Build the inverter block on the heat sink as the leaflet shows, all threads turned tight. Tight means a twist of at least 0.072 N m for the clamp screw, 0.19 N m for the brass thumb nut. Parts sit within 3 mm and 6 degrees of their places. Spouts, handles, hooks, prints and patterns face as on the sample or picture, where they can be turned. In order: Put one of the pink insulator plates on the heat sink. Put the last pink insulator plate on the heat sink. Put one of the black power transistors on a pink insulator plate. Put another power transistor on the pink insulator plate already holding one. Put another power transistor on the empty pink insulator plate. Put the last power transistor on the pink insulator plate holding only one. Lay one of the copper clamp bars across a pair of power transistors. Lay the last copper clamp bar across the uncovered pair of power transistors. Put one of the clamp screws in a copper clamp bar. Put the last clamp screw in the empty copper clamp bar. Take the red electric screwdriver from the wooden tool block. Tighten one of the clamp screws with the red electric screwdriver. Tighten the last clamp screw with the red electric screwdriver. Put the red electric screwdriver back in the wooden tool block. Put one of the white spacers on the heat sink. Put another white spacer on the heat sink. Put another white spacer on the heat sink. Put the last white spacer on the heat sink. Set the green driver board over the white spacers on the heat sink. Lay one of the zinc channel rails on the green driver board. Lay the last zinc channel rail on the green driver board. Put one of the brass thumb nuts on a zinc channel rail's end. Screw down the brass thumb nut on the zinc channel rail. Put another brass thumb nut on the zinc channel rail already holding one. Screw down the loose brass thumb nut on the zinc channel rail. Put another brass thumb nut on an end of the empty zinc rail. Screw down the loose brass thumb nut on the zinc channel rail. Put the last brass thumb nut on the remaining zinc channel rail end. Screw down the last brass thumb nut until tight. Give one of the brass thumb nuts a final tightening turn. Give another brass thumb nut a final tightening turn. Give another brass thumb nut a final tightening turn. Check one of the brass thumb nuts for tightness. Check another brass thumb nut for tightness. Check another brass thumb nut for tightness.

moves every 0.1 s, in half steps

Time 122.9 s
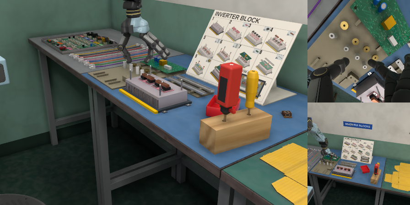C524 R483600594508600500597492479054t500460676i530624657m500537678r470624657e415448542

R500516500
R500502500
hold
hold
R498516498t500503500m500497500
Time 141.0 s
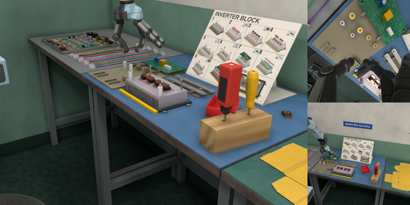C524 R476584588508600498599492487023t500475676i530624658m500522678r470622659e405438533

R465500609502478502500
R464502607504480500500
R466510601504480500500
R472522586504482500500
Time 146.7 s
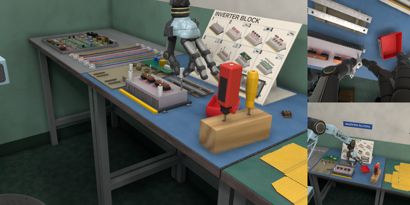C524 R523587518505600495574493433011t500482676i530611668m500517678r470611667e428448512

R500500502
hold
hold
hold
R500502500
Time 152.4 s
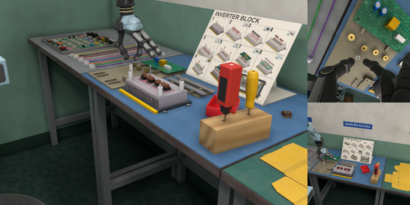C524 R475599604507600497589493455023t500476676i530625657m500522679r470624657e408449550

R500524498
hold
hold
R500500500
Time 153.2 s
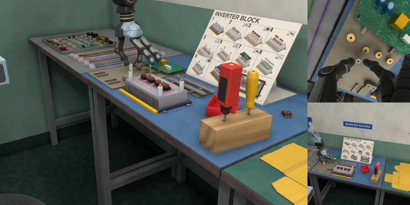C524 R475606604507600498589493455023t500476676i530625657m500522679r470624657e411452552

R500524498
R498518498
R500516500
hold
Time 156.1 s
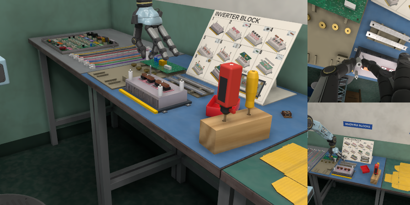C524 R495585563506600496576493435010t500482676i530616665m500516679r470611667e411441530

R521516457498508500500
R510512481
R503504494
hold
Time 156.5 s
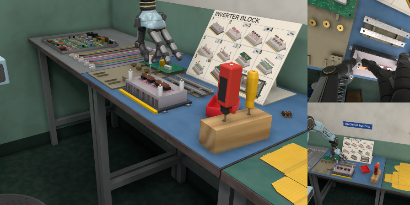C524 R497587559505600495574493433010t500482676i530616665m500516679r470611667e413442529

hold
R498502500500500498500
R498506500
R498512500500500498500
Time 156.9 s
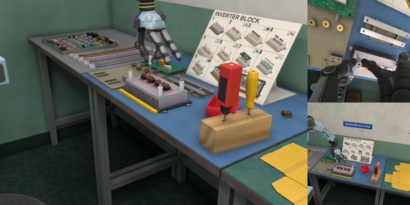C524 R497588559506600495574492433010t500482676i530616665m500516679r470611667e413442529

R500516498
R498512500
R500504500
R500500500
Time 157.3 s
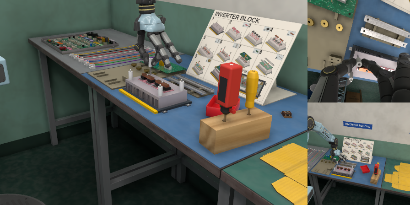C524 R497590559507600495574492433010t500482676i530616665m500516679r470611667e414443530

hold
R500502500
R500514500
R500526500
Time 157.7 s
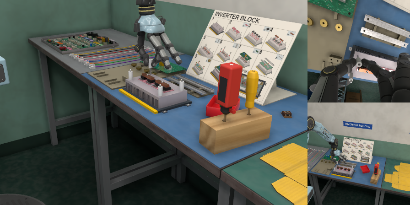C524 R497592559507600495574492433010t500482676i530616665m500516679r470611667e414443530

R500532500
R502530502
R500524502
R500518502
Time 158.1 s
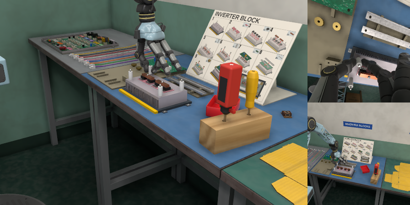C524 R497598559507600495574492433010t500482676i530616665m500516679r470611667e418446532

hold
R502502500
hold
hold
Rt500503499m500495499
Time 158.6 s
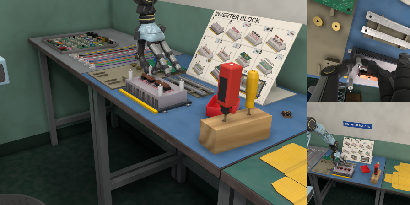C524 R497599559507600495574492433010t500482676i530616665m500516678r470611667e418446532

Rt500501500i500501500m500498500
Rt500499500m500501500
hold
Rt500499500i500500501
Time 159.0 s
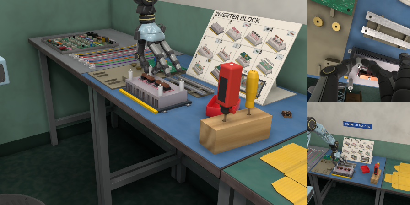C524 R497599559507600495574492433013t500480676i530616664m500517679r470611667e418446532

Rt500499500i500500501m500501500
Rt500497500m500503500
Rt500493500i500503498m500507500r500504497
Rt500491499i500507495m500509499r500509494
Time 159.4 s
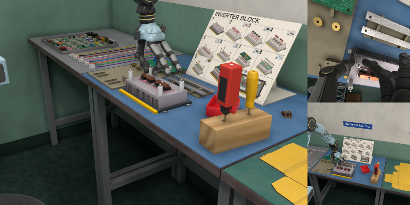C524 R497599559507600495574492433022t500476676i530617663m500522679r470613666e418446532

Rt500494499i500507494r500510493
Ri500505496r500508494
Rt500499500i500504496m500501500r500504496
R500496500
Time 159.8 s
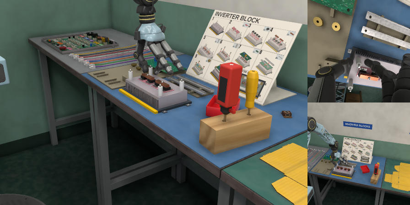C524 R497599559507600495574492433031t500472675i530623659m500527678r470622659e418446532

R500474502i500502498r500502498
R501448506500496500500r500503497
R508434529500480502500r500503497
R515438559498462502500r500505496
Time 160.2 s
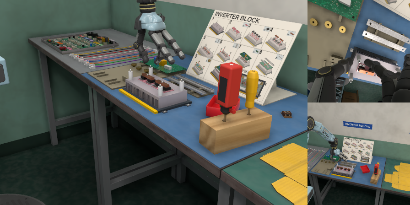C524 R498588563507600496580492441031t500472676i530624657m500527678r470620661e414443530

R522462586498448504500r500503497
R524488600498438504500
R527502606498432504500r500505496
R527502606498432504500r500505496
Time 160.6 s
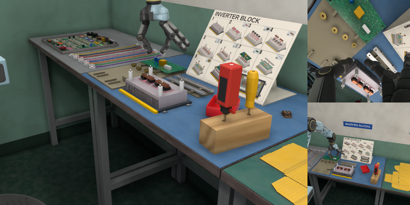C524 R503585584505600497599494484031t500472676i530624657m500526678r470621661e419448534

R527500606501432506500
R529502605503432506500e552554518
R529504605503434506500e553560522
R526510600503436506500e550566530
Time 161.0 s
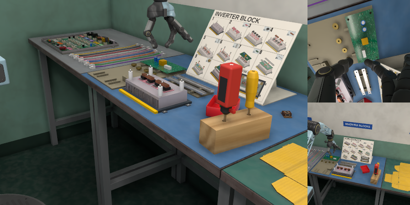C524 R508585604502600499596498528031t500472676i530624657m500526678r470624657e430460539

R520534582502448504500e546566531
R515556557502464502500
R508558529502482502500
R501548510502494500500
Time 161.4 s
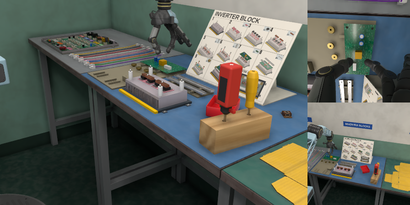C524 R511595618499600499584501555031t500472676i530624657m500526678r470624657e438473546

R500526500
hold
hold
hold
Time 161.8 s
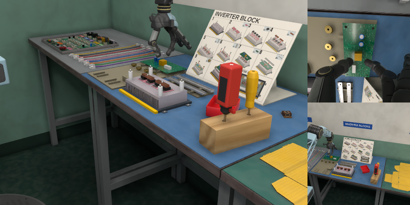C524 R511597618500600500584500555031t500472676i530624657m500526678r470624657e439474546

R498518498
R498536498
R498540498
R500532498
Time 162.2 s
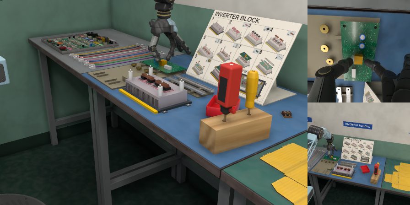C524 R511604618500600500584500555031t500472676i530624657m500526678r470624657e440476547

R500522500502500500500
R500518500
hold
hold
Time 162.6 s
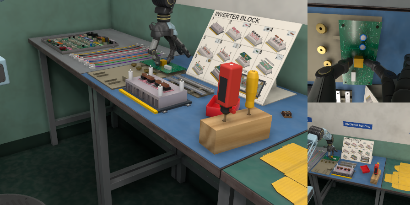C524 R511607618500600501584500555031t500472676i530624657m500526678r470624657e441478547

hold
R500500500
Rt500501500m500498500
Rt500504500m500495500
hold
Rt500504500m500495500
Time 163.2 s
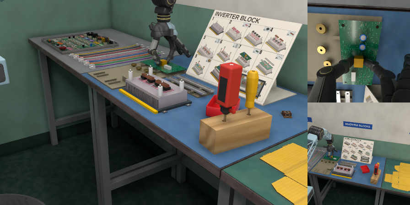C524 R511607618500600501584500555024t500475676i530624657m500522678r470624657e441478547

Rt500504500m500495500
Rt500503499m500494498
Rt500512496i500495505m500481492r500497503
Rt500520492i500493506m500469485r500493506
R500498500t500523490i500493506m500466483r500493506
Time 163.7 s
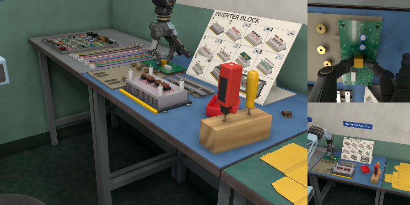C524 R511607618500600501584500555020t500476675i530621661m500520677r470622660e441478547

R500488500t500523490i500492506m500466483r500492506
R500476496i500492506r500492506
R498464486i500492506r500492506
R496454470t500522491i500492505r500492505
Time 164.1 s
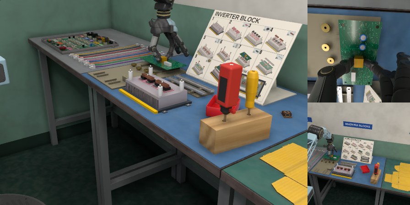C524 R511602616500600501584499555019t500477675i530610668m500520677r470611668e440475546

R494438452i500493504r500493504
R490426437
R488430419i500494503r500494503
R489446405i500494503r500493504
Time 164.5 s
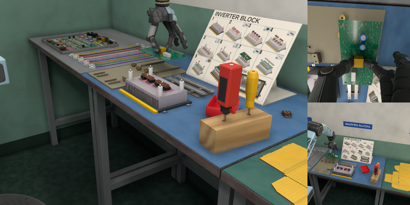C524 R509588601501600501584499555019t500477675i530602673m500520677r470603673e434462536

R487470393i500494503r500493503
R486488387i500495502r500495502
R486496387i500495502r500496501e484462435
R486498387e484466437
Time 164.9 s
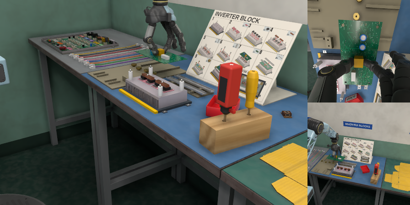C524 R506585577501600501584499555019t500477675i530596676m500520677r470596676e429452522

R484498385e481470442
R484498387e479472444
R484498387e479474446
R487500389e480476448
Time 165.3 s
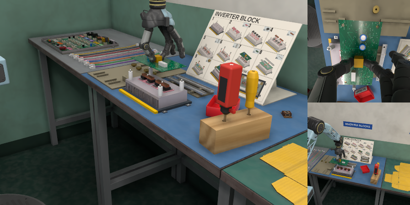C524 R503585552500600501584499555019t500477675i530595676m500520677r470595676e424445509

R487500393e480480452
R488500401e483484456
R489506425e490490469
R493514455e500498482
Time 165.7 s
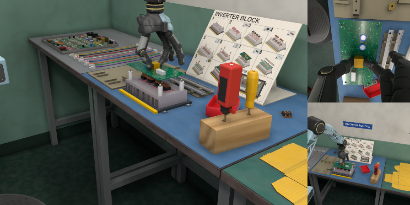C524 R501586534500600501584499555019t500477675i530595676m500520677r470595676e421441499

R498512480498500500500e503502494
hold
hold
hold
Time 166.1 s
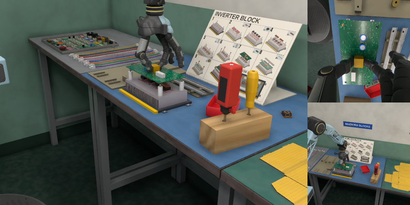C524 R501587532500600500584500555019t500477675i530595676m500520677r470595676e421441498

R502502500
R502506498
R502510498500500498500
R500512498
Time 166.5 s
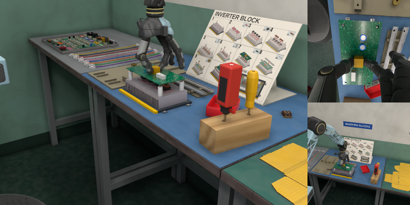C524 R501589532501600500584499555019t500477675i530595676m500520677r470595676e422442499

R498512500
R500512500
hold
hold
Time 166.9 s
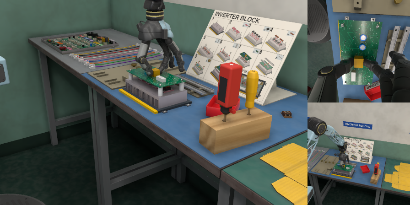C524 R501591532501600500584499555019t500477675i530595676m500520677r470595676e423443499

R498498500
hold
R500500500t500517494m500474489r500500501
Rt500506498m500491497r500500501
Rt500499500m500500501r500499500
Rm500501500r500499500
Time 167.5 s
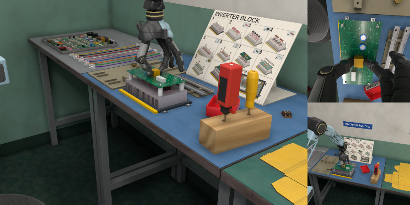C524 R501591532501600500584499555022t500476675i530595676m500521678r470595676e423443499

Rt500499500r500500499
Rm500500499
Rt500497499i500502499m500502499r500503499
Rm500503499
Rt500497500
Rt500499500i500511494m500502500r500510495
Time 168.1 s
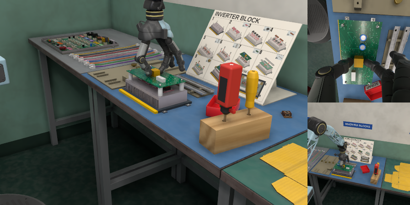C524 R501591532501600500584499555029t500472675i530596675m500525677r470597675e423443499

R500498500t500499501i500519489m500502501r500517490
R500484500i500520488r500518488
R500470500i500516489r500515489
R498464500i500510492r500511492
